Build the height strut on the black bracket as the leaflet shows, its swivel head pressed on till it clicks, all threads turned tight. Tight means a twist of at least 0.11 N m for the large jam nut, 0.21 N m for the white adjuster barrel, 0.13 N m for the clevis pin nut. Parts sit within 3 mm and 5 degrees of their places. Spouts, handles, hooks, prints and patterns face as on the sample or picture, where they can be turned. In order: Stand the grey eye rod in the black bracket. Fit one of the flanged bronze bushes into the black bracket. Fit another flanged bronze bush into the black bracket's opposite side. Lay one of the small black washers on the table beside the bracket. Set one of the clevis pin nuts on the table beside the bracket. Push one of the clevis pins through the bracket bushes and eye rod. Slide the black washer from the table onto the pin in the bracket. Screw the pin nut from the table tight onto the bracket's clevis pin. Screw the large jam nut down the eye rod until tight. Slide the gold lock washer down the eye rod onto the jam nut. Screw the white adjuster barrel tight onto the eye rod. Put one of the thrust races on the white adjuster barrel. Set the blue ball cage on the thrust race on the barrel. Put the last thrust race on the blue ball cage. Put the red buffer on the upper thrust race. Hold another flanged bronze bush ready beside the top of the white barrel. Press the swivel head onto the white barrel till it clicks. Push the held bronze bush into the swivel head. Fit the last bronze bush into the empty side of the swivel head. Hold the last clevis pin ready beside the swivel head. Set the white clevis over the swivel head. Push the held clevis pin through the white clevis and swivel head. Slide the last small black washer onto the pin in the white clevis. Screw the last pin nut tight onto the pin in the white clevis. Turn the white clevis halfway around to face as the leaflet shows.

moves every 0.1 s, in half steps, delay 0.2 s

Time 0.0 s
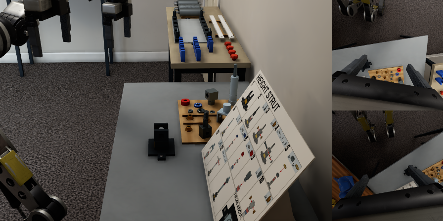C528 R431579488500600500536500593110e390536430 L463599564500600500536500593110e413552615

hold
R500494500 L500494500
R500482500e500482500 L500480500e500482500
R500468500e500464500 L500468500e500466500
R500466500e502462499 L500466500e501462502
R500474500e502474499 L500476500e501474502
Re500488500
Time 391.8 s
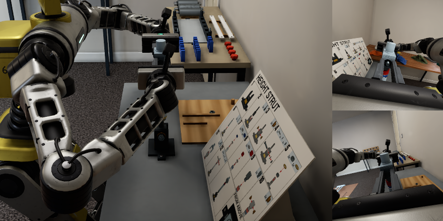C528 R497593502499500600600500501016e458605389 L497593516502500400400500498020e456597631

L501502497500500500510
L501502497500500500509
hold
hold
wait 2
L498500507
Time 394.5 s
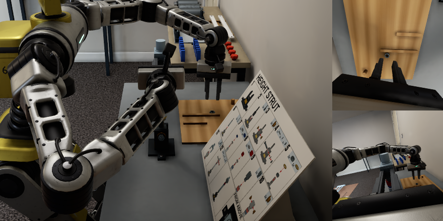C528 R497593503498500600600500502016e458605389 L541650562500600499402500517026e487583609

hold
hold
hold
hold
L499506498
L499514498500498500500
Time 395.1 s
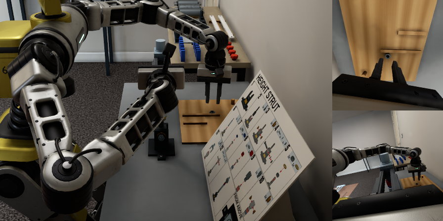C528 R497593503498500600600500502016e458605389 L541653562500600499402500518026e487584608

L502526499502496499500
L502534499500496500500
L499532498
L500526500500500500500
L500520500
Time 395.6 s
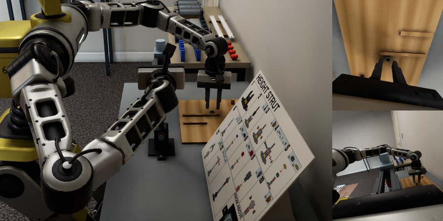C528 R497593503498500600600500502016e458605389 L541659562500600500401500516026e487587607

L500512500
L500506500
hold
hold
L500500500500500500475
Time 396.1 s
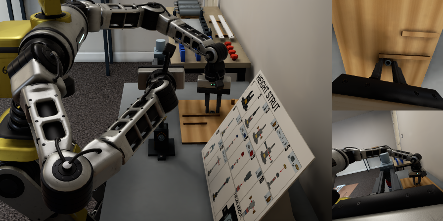C528 R497593503498500600600500502016e458605389 L541663562500600500401500516026e488589606

hold
hold
hold
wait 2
R500500500500500478500 L500488500
R500500500501500452500 L498478501500498500500
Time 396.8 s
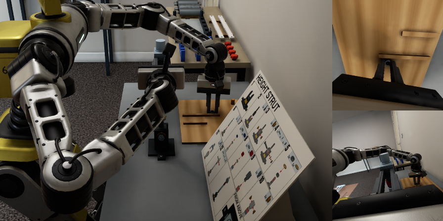C528 R497593503498500600600500502016e458605389 L541663562500600500401500516016e488589606

R500500500502500426500 L497474497498494501500
R500500500501500408500 L493474494494486500500
R498500501501500401500 L485468484484470502500e483486524
R498500501502500399500 L475462475474452506500e474488533
R500502500501500397500 L464450467466434511500e466492541
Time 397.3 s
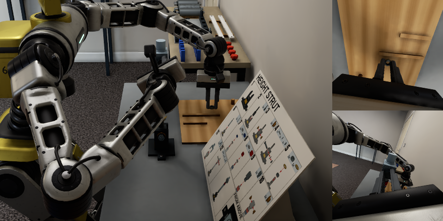C528 R497593502498500600581442501016e457611391 L540657561500600496400500507016e487587608

R501502502501500401500 L459442460459422516500e460492546
R499502503501500420500 L456438457456416525500
R500502500502500444500 L454436458453416535500
R500500500501500470500 L454434458454420541500
L454434458454424548500
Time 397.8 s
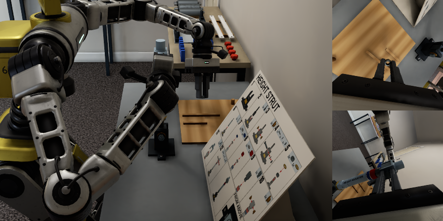C528 R497593503499500600508400500016e455620396 L530642551500592460420477445016e477584619

L454434458454428554500
L454432458455432560500
L454432458453438567500
L454432460453446572500
L455432462454452576500
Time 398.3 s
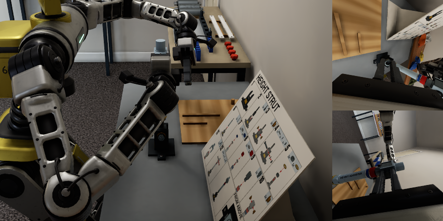C528 R497593503498500600500400500016e455622397 L518625540501569428485429432016e464585628

L455430462454458580500
L453430462453466584500
L454430464453474584500e476502509
L460436468459484578500e485502506
L466446472464490568500e489506504
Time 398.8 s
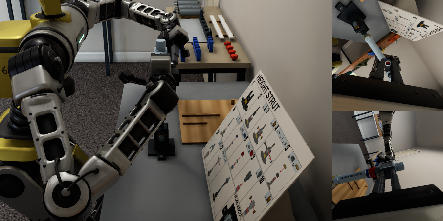C528 R497593503498500600500400500016e455622397 L504604528501526404572432483016e454586633

L475460480472494549500
L483472485481498533500
L491486487489500517500
L497496486
L499498492500502500500
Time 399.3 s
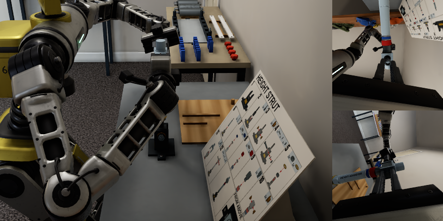C528 R497593503499500600500400500016e455622397 L497592522502500400596474502016e452587634

hold
hold
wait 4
L500502496
L501502491
L502502489
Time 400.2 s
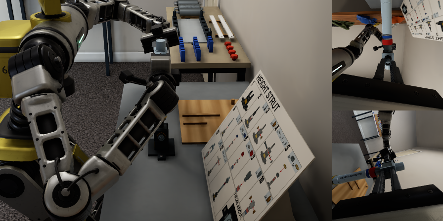C528 R497593503499500600500400500016e455622397 L497592521501500400597474501016e453588633

L500500489
L501500491
L499500492
L500500494
hold
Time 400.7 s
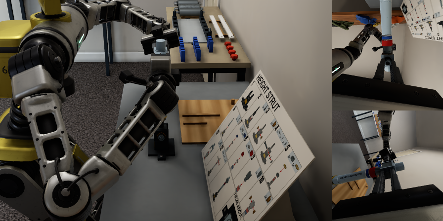C528 R497593502499500600500400500016e455622397 L497592518501500400597474501016e455588632

hold
R499500503499500520500 L498500494500500477500
R499500503498500546500e508478486 L498502494500500451500
R500500504499500571500 L498502494501500425500
R500500504498500591500 L498502494501500403500
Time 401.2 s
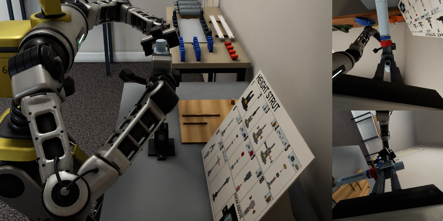C528 R497593502499500600506400500016e454621397 L497592518502500400595467502016e455589632

R500500504499498599500 L496502495501500392500
R500500504500500601500e509462484 L496502495501500390500
R500500504498500601500 L498504494501500390500
R500500504498500601500 L499504496501502390500
R500500504498498601500 L499504496503502392500
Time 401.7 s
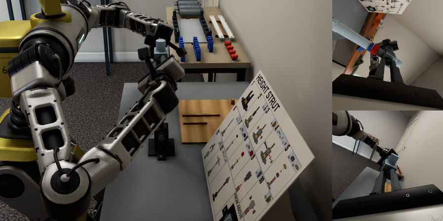C528 R497593502499500600583444501016e456612392 L497593518502500400525403501016e454595632

R500500504498498601500 L499504496503500392500e500520494
R500500504498500601500 L500504496501500390500
R499500503498500601500 L500502496501502390500
R501502502500498601500 L500502496503500390500
R501502504500498601500 L503502497501500390500
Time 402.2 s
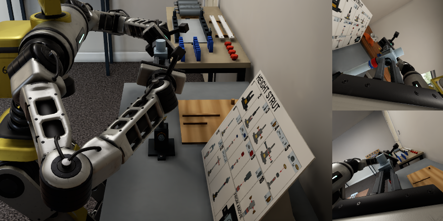C528 R497593502499500600594535501016e458604388 L497593518502500400430429499016e453602630

R500502504498500601500 L503502497501502390500
R499502503498500601500 L503502497501502390500
R499502503498498601500e509472496 L500502496501500390500e498534484
R499502503498498601500 L501500497501500392500
R500502504498498601500 L501500497501500392500
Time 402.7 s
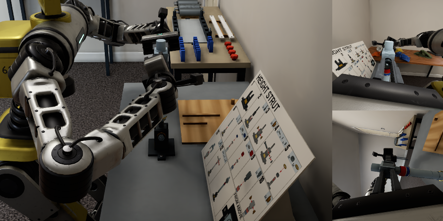C528 R498593502499500600526596500016e459597387 L497594517502500400403524498016e452611626

R499502503498498601500 L501500497501502390500
R499502503498500601500 L501500497501502390500
R499502503499500599500 L501500497502500394500
R499502503499498580500 L501500497501500414500e500526478
R501502502499498558500 L501500497502500437500
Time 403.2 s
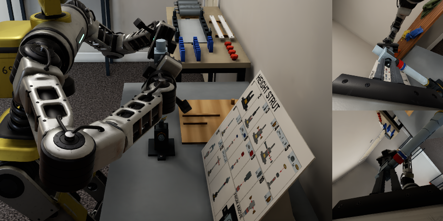C528 R498593502499500600437577499016e460591386 L498593517502500400470595499016e451622620

R499502503500500532500 L501500497500500466500
R499502503
L501502497501500497500
hold
hold
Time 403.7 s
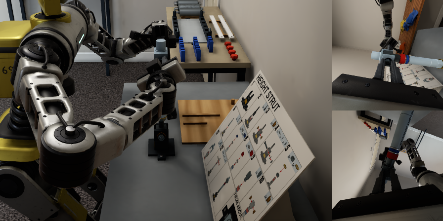C528 R498593502499500600414550499016e461589386 L498593517502500400508600500016e450626617

L498502501501500502510
R500502500500498496500 L495502504500500506500
R500502500500500477500 L497500503499500526500
R500502500500500451500 L499500503499500548500
R502500499500500423500 L500500500501500575500
R502500499501500401500 L500500500499500597500
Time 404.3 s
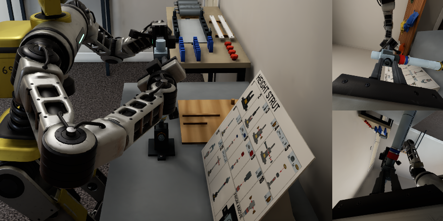C528 R497593502499500600418557499016e461590386 L497593518502500400500600500026e450625618

R502500499501500392500e496514501 L500500500498500606500e504458526
R500500500501502392500 L500500500499500608500
R500500500501502392500 L501500502499500610500
R500500500501500392500 L500500500499500610500
R500500500501500392500 L500500500499500610500
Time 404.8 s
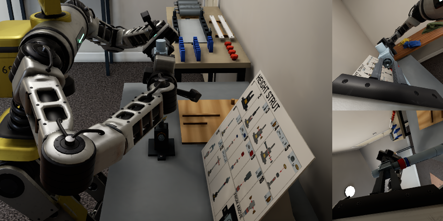C528 R498593502498500600494600500016e460594386 L497593518502500400422563498026e451616624

R500500500501500390500 L500500500499500608500
R500500500501500390500 L500500500499500608500
R500500500501500392500 L500500500499500610500
R500500500501500392500e496524506 L500500500499500610500
R498500501501500392500 L500500500499500608500
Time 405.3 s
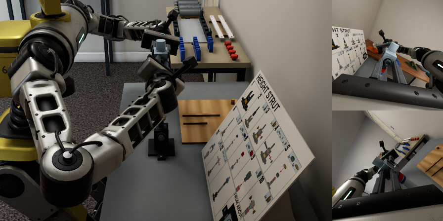C528 R497593502498500600577564501016e458601388 L497593518502500400403474498026e452606629

R500500500501500392500 L500500500499500608500
R498500501501500390500 L500500500499500608500
R498500501503500390500 L500500500499500608500e507466506
R498500501503500392500 L500500500499500610500
R500500500501500392500 L500500500499500610500
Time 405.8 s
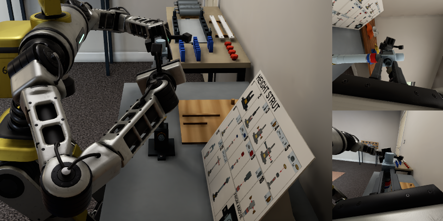C528 R497593502499501600590456501016e457609390 L497593518502500400484401500026e453599631

R500500500500500395500e496532519 L500500500500502605500
R500500500501500414500 L500500500499502586500
R500500500502500437500 L500500500500500562488
R500500500500500466500 L500500500501500532500
R500500500500500494500 L500500500501500502500
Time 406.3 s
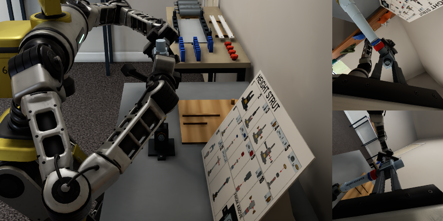C528 R497593502499500600515401500016e455619395 L497593518501500400573431501026e455592632

R498500501500500523500 L500500500499500475500
R498500501500500551500 L500500500499500453500
R500500500500500577500 L500500500501500425497
R500500500499498599500 L500500500501500401497
R500500500499498608500e508456477 L500500500500500393497
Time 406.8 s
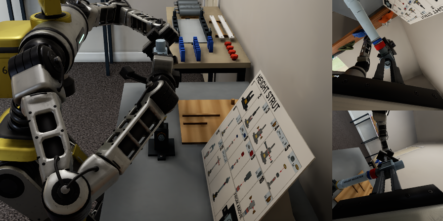C528 R497593502499500600519402500016e455619395 L497593518501500400569428501017e455592632

R500498500499500608500 L500502500501500392500
R500500500499500608500 L500502500501500390500
R502500499499500610500 L500502500501500390500
R502500499499500610500 L500502500501498392500
R502500499499500610500 L500502500501500392500
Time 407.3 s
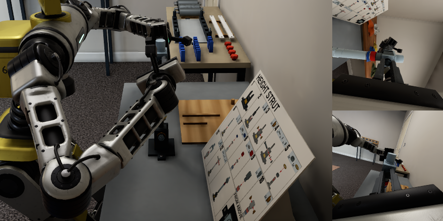C528 R497593502498500600593462502016e457609390 L497593518501500400477403500017e454599631

R502500499499500608500 L500502500501500390500
R502500499499500608500 L500502500501500390500e496526491
R500500500499500610500 L500502500501500392500
R502500499499500610500 L500502500501500392500
R500500500499498608500 L500502500501500392500
